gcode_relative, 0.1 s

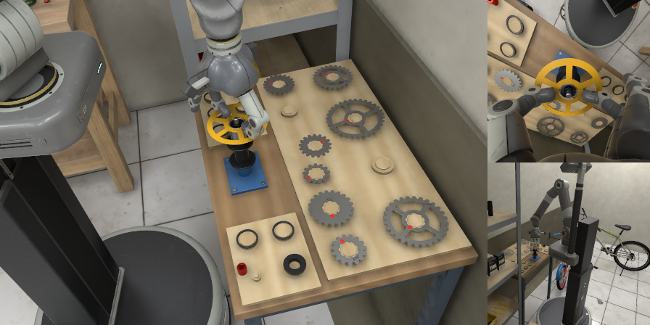R 428 19 955, -1 2 -100, -64 77 2, 43, tips 0 -34 158, 30 103 172, 0 32 160, -30 113 167. Base. Camera 507 -669 1567, -8 68 -73, 99 0 -11

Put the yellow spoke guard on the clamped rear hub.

G91 G1 X-0.1 Y0.0 Z-2.5 A0.0 B0.0 C0.0 S27.9
